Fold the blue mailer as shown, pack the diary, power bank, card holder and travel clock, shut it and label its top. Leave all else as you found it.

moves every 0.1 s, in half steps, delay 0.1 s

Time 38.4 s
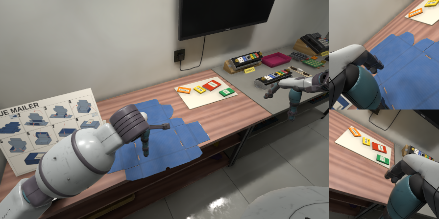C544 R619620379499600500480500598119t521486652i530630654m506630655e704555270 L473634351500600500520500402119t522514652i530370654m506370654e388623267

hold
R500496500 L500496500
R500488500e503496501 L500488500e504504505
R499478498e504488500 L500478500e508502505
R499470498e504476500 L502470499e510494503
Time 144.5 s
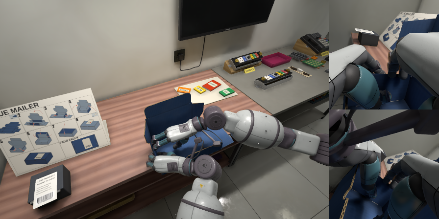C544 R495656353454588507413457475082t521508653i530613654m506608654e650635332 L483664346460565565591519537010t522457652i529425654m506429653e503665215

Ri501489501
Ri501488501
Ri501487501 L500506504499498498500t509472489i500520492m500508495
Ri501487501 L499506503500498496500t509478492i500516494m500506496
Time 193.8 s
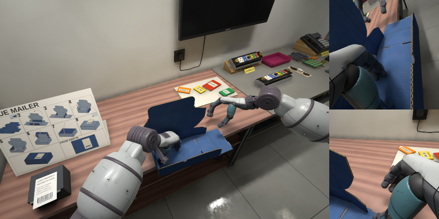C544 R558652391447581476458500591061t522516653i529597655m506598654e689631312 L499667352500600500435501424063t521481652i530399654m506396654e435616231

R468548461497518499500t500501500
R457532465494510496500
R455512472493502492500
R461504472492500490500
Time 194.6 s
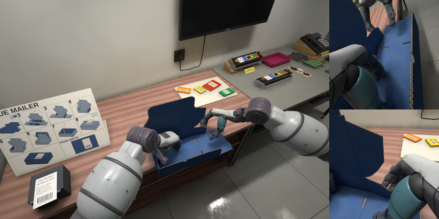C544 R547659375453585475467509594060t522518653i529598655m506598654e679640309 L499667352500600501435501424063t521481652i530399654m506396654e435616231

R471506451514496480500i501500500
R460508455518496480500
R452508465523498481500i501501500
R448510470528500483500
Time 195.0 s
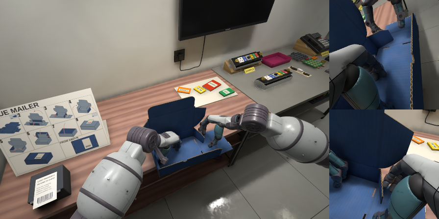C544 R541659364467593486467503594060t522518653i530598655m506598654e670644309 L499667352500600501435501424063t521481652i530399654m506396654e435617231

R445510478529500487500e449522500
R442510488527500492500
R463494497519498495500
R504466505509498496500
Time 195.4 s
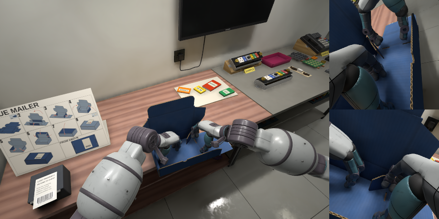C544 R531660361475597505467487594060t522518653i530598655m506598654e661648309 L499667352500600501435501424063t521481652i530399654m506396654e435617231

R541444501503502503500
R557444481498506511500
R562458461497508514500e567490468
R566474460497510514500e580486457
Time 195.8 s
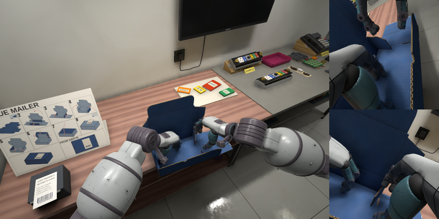C544 R540649358471595508470483594060t522518653i530598655m506598654e671646306 L499667352500600501435501424063t521481652i530399654m506396654e435617231

R573490466497510514500e591482446
R576506469495508515500
R561530479496504512500
R531562497497498510500
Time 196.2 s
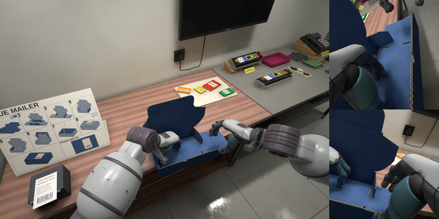C544 R554647351462592508478482596060t522518653i530598655m506598654e686643297 L499667352500600501435501424063t521481652i530399654m506396654e435617231

R501572519498494505500
R479548540e493502509
R466518551499502498500e462512529
R458504552500508496500e438526534
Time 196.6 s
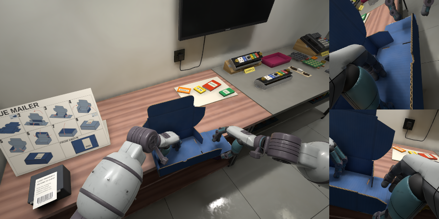C544 R556658353458590506477482596060t522517653i530598655m506598654e693641291 L499667352500600501435501424063t521481652i530399654m506396654e435617231

R451502544502514489500
R443504530503518484500
R435500516504522481500
R430502497502522482500
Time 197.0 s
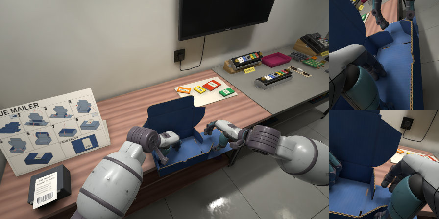C544 R547658362465593510484483597060t519518653i530598655m506598654e676648298 L499667352500600501435501424064t521481652i530399654m506396654e435617231

R433502481501518485500t503499500e388534508
R439500470501514487500e405524504
R455494472501510491500t504498500
R482480487501502497500t503498500i499499500
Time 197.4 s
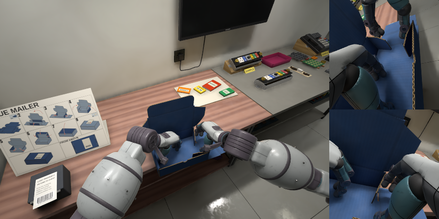C544 R533657359477596516495483598059t522519653i530599655m506598654e649656300 L499667352500600501435501424064t521482652i530399654m506396654e435616231

R511468507500494504500
R534462517499490509500
R546464519497488510500t499498500e569478512
R549466516497486510500i501500500e579472511
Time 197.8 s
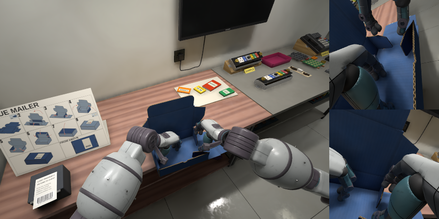C544 R537650359473595515492483598060t524518653i529598655m506598654e657653302 L499667352500600501435501424064t521481652i530399654m506396654e435616231

R541474512499490509500t498500500e566476505
R520490507e536488499
Re510498498
R497502503
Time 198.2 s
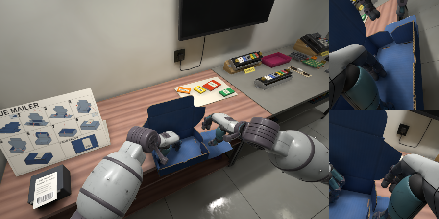C544 R543645361467594513487482598060t522517653i530598655m506598654e666650302 L499667352500600501435501424064t521481652i530399654m506396654e435616231

hold
hold
R497504503500498500500
R499504503501498502500t499498500i500502500m500502500
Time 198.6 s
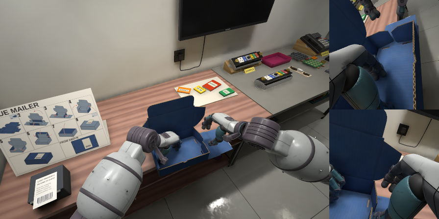C544 R543645361468594513487483598060t522517653i530598655m506598654e666650302 L499667352500600501435501424064t521481652i530399654m506396654e435616231

R511502502508492505500t499495500i500506500m500506500
R525500499517486511500t500491500i500509500m500509500
R538498494525480516500t500489500i500511500m500511500
R546498491531474520500t500488500i500511500m500511500
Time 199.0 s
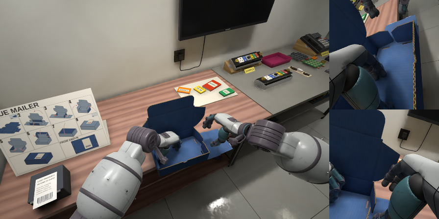C544 R546645361463591517482476595069t521513653i530603655m506603654e674648300 L499667352500600501435501424064t521481652i530399654m506396654e435616231

R548500490535472523500t500488500i500511500m500511500
R550506490535474523500m500508500e620442427
R550516490531480525500e594456415
R548526490529484525500e560484387
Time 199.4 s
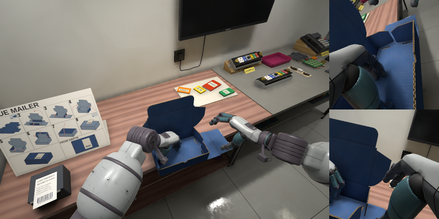C544 R556643359446579529472450582097t521499653i530617655m506616655e701636287 L499667352500600501435501424064t521481652i530399654m506396654e435616231

R548532490527488526500e523516357
R547536489526488524500e485540337
R548538490524488523500
R532558501516492515500
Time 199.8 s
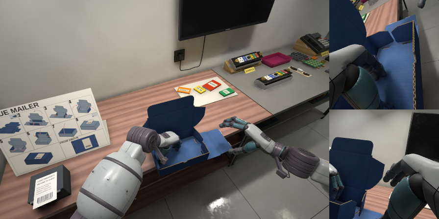C544 R566648357430560537475430567100t521498653i530618655m506618654e708637260 L499667352500600501435501424064t521481652i530399654m506396654e435617231

R512584515
R491584533
R478568545
R473540547
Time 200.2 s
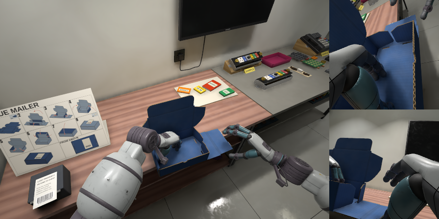C544 R569661359424552539478423560100t521498653i530618655m506618654e694648242 L499667352500600501435501424064t521481652i530399654m506396654e435617231

R472516545
R482488531497500499500
R490466514496500500500
R493446511489498500500
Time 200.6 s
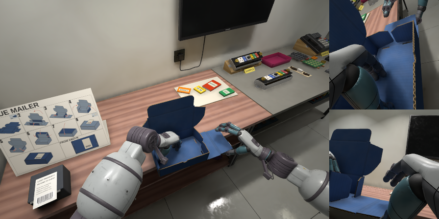C544 R564665367424553539478424561101t521496653i530618655m506618654e690651250 L499667352500600501435501424064t521481652i530399654m506396654e435617231

R490432514481498501500
R487430518470500501500t499503501
R484438521461500500500t498504501e571408642
R481448522454500496500t498505501e552404649
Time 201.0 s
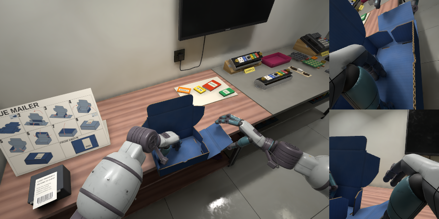C544 R562652368423556531478432570103t523495653i530618655m506618654e703640269 L499667352500600501435501424064t521481652i530398654m506396654e435617231

R475460524448504494500t499505501e532406646
R476470522455506494500t500505501
R481478518464504495500
R487488511477502496500t502504500
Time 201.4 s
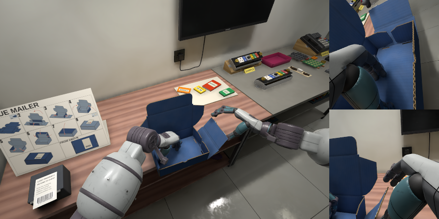C544 R557643372426566510479463591099t519498653i530618655m506618654e710620301 L499667352500600501435501424064t521481652i530399654m506396654e435616231

R495494508490500497500
Rt503502500
Rt503501500
Rt503500500
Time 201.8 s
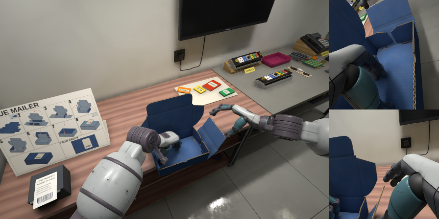C544 R557642373427568505479470593097t520500653i530618655m506618654e710617305 L499667352500600501435501424064t521481652i530399654m506396654e435616231

R491502504489506500500t502500500i500499500m500499500
R479502506475516501500
R472502504471526502500t501502500i500497500m500497500
R471502498476534505500t501508501i499497501m500498500e439574480
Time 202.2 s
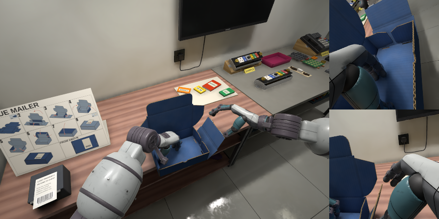C544 R554641373426568503486481597098t521499653i530617655m506617654e704623305 L499667352500600501435501424064t521481652i530399654m506396654e435616231

R474504488483540506500t501517501i499491501m500495500e427592459
R474504482488544507500t502529500i499483501m500491500e413602445
R472504476493546505500t502526499i500483500m500491500e397606437
R469504473497546503500t502524497i500482498m500488499e385600433
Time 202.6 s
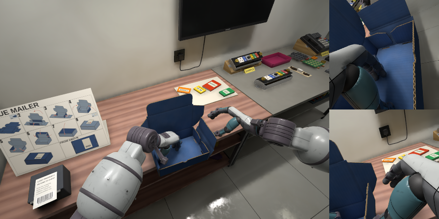C544 R550641371426565514511492599075t521514654i529608656m506612654e693637298 L499667352500600501435501424064t521481652i530399654m506396654e435616231

R469510473498542501500t500481500i501507499m500499500e389584437
R468512478502532499500t499471500
R471512481504524499500t499475500i500505500m500497500
R474514482505522496500t500484498i500500499m500498500
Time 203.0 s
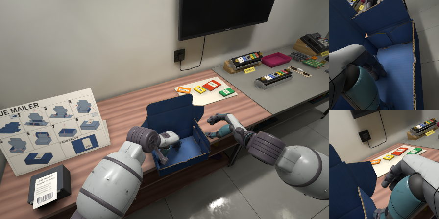C544 R545642366431564534539494592067t522517654i530603655m506606654e671654286 L499667352500600501435501424064t521481652i530399654m506396654e435616231

R473520480503524497500t500499500i500497500m500497500
R471528479502526499500t501508500i500498500m500499500e425534456
R471532479504526499500t501518500i500493500m500496500e432528457
R474532482509524495500t502527497i500485499m500492499e445520461
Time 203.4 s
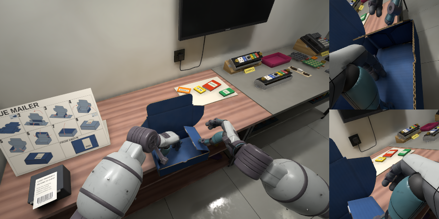C544 R540645362439564546554492584070t521512653i530602655m506603654e656662277 L499667352500600501435501424064t521481652i530399654m506396654e435617231

R481524488509516495500t502531494i500480497m500488498e463512471
R490516497506508498500t498489501i500505500m500501500
Rt496475503m500505501
Rt495465504
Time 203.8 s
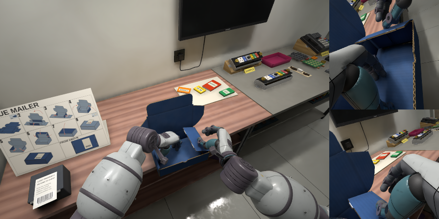C544 R537649360446562556564487576028t525541649i530586653m506593653e648665272 L499667352500600501435501424064t521481652i530399654m506396654e435616231

Rt495473500
Rt496483499
hold
Rt497497499
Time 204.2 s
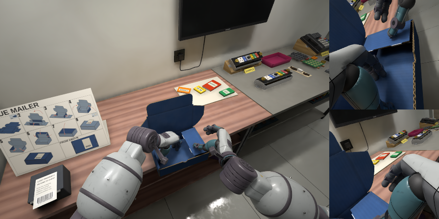C544 R537649360446562557564486576074t521506653i530600654m506600654e648665272 L499667352500600501435501424064t521481652i530399654m506396654e435616231

Rt498501500
Rt498504500
Rt499507500
Rt499508500
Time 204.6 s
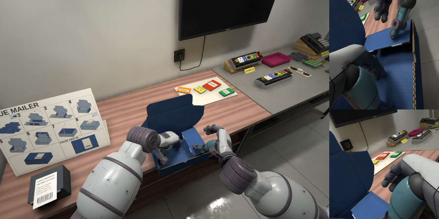C544 R537649360446562557564486576076t520504653i530600654m506600654e648665271 L499667352500600501435501424064t521481652i530399654m506396654e435616231

Rt499509500
Rt499508501
Rt499507501
Rt499506500
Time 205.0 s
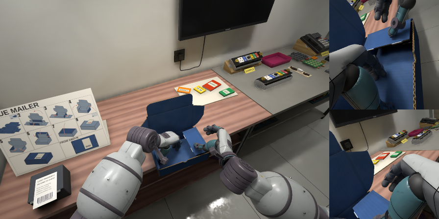C544 R537649360446562557564486576066t521514653i530600654m506600654e648665271 L499667352500600501435501424064t521481652i530399654m506396654e435616231

Rt499504500
hold
Rt500501500
hold
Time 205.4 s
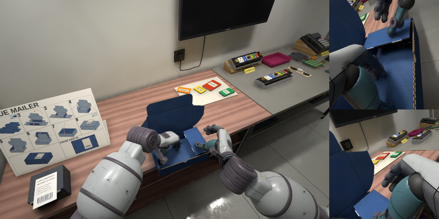C544 R537649360446562557564486576062t521518653i530600654m506600654e648665271 L499667352500600501435501424064t521481652i530399654m506396654e435616231

hold
R499512503487504511500t499499500
R500520504472508523500
R500522504465512531500t499498500e468510472
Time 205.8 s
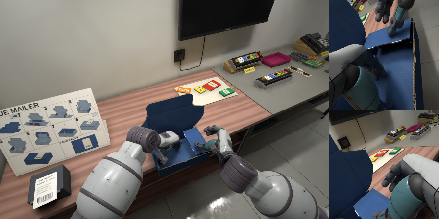C544 R537650360443562554566495575062t522518653i530600654m506600654e647665270 L499667352500600501435501424064t521481652i530399654m506396654e435616231

R500522504463512533500e479504491
R501522504465512531500t499498500e495500508
R501520502466512528500t499501500i500499500m500499500e493502503
R492516501479508517500t500502500i500498500e488502502
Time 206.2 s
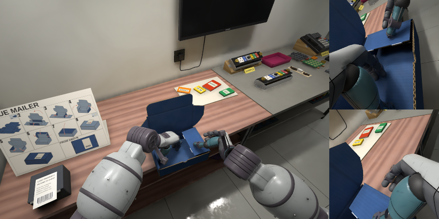C544 R537654359433560543569530566063t521517653i530600654m506600654e644666267 L499667352500600501435501424064t521481652i530399654m506396654e435616231

R480512499493506505500t500510499i500494500m500497500e490500512
R479514501505510492500t501520497i500488499m500494499e491496531
R482520505509516484500t501525495i500484498m500491498e486496542
R486522508510524481500t502529493i500481496m500488497e465498531
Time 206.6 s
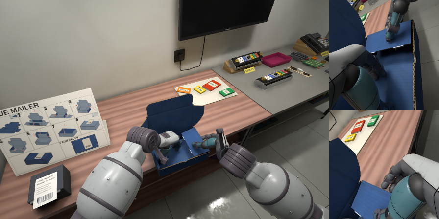C544 R534657359436561547574532558041t522531652i530590654m506594653e641666272 L499667352500600501435501424064t521481652i530399654m506396654e435617231

R486520508509528479500t501514497i500489498m500494499e443502513
R486520508510530477500t501508499i499492499m500495500e434504506
R486520509510528477500t503501501i499496500m500499501
R489518511506518483500t504496502i499499501m500500501
